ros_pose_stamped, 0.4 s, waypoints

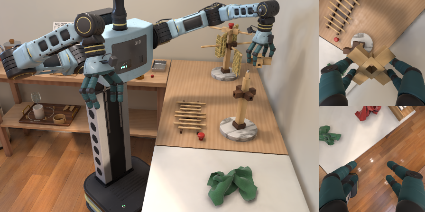R 453 -371 431, 37 -13 -92, 1 -99 14, 66, tips 19 -41 131, 19 41 131, -19 41 131, -19 -41 131. L 526 404 357, 1 1 -100, 23 97 1, 67, tips 17 40 130, 19 -43 131, -19 -45 132, -19 44 132. Base. Camera 1120 -798 897, -61 59 -53, 70 72 0
right_pose: {position: {x: 0.4526, y: -0.3714, z: 0.4311}, orientation: {x: 0.980, y: 0.016, z: 0.187, w: 0.068}}
right_gripper: {position: 0.0658}
right_thumb: {thumb_x: 0.0186, thumb_y: -0.0410, thumb_z: 0.1314}
right_index: {index_x: 0.0186, index_y: 0.0409, index_z: 0.1310}
right_middle: {middle_x: -0.0186, middle_y: 0.0411, middle_z: 0.1310}
right_ring: {ring_x: -0.0186, ring_y: -0.0407, ring_z: 0.1308}
left_pose: {position: {x: 0.5263, y: 0.4038, z: 0.3567}, orientation: {x: 0.118, y: 0.993, z: 0.005, w: 0.006}}
left_gripper: {position: 0.0668}
left_thumb: {thumb_x: 0.0172, thumb_y: 0.0400, thumb_z: 0.1304}
left_index: {index_x: 0.0186, index_y: -0.0430, index_z: 0.1314}
left_middle: {middle_x: -0.0186, middle_y: -0.0451, middle_z: 0.1316}
left_ring: {ring_x: -0.0186, ring_y: 0.0444, ring_z: 0.1316}
base: {forward: 0.0000, left: 0.0000, turn_left: 0.000}

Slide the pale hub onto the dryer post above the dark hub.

right_pose: {position: {x: 0.4524, y: -0.3723, z: 0.4310}, orientation: {x: 0.980, y: 0.016, z: 0.187, w: 0.067}}
right_gripper: {position: 0.0660}
right_index: {index_x: 0.0186, index_y: 0.0417, index_z: 0.1310}
right_middle: {middle_x: -0.0186, middle_y: 0.0413, middle_z: 0.1311}
right_ring: {ring_x: -0.0186, ring_y: -0.0410, ring_z: 0.1308}
left_pose: {position: {x: 0.5225, y: 0.3265, z: 0.3676}, orientation: {x: 0.212, y: 0.977, z: 0.002, w: 0.002}}
left_gripper: {position: 0.0522}
left_thumb: {thumb_x: 0.0186, thumb_y: 0.0126, thumb_z: 0.1249}
left_index: {index_x: 0.0166, index_y: 0.0010, index_z: 0.1204}
left_middle: {middle_x: -0.0201, middle_y: -0.0011, middle_z: 0.1216}
left_ring: {ring_x: -0.0206, ring_y: 0.0014, ring_z: 0.1216}
base: {forward: 0.0001, left: -0.0001, turn_left: 0.000}
